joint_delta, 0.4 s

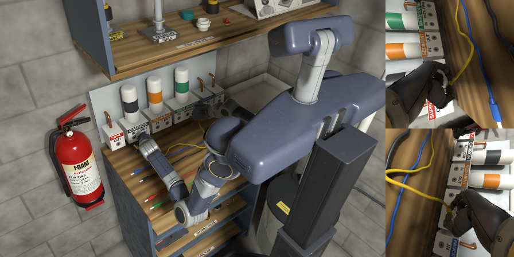R joints 12 22 -32 83 6 -45 -54, 624 -105 100, 64 -36 -68, 50 87 0, 2, tips 19 34 106, 19 56 108, 6 45 62, -10 43 56, -22 42 51. L joints 35 21 -38 77 31 -39 -82, 631 237 59, 63 38 -68, -52 86 0, 1, tips 15 -35 105, 23 -56 108, 7 -45 62, -10 -43 55, -22 -42 51. Torso joints 717. Base. Camera -330 622 1040, 62 -45 -65, -58 -82 1

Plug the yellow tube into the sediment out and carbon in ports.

R490579441404716536322499t502521486i505480485m500499501r500500500l501499500 L542597446415777428243499t505484490i500517488m500500500r500500500l501500500 B500500500
